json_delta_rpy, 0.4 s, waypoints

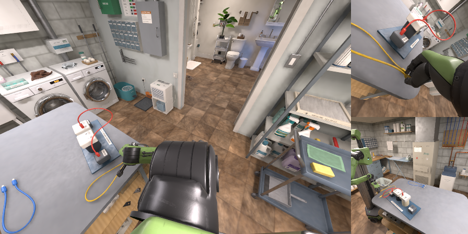R 386 -338 61, -4 -17 -98, 91 -42 4, 9, tips 15 36 124, 24 60 126, 7 59 126, -11 44 56. Base. Head -77 44. Camera 68 -80 696, 16 -70 -69, -98 -22 0

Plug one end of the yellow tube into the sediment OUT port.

{"arm": {"position": {"x": 73.4, "y": 119.7, "z": -1.8}, "rotation": {"roll": 10.7, "pitch": 9.6, "yaw": 14.7}, "grip": 0.00, "thumb": {"thumb_x": 2.0, "thumb_y": 21.2, "thumb_z": -8.1}, "index": {"index_x": -1.9, "index_y": -11.2, "index_z": -4.1}, "middle": {"middle_x": -0.8, "middle_y": -11.2, "middle_z": -5.2}, "ring": {"ring_x": -0.1, "ring_y": 0.2, "ring_z": 0.1}}}
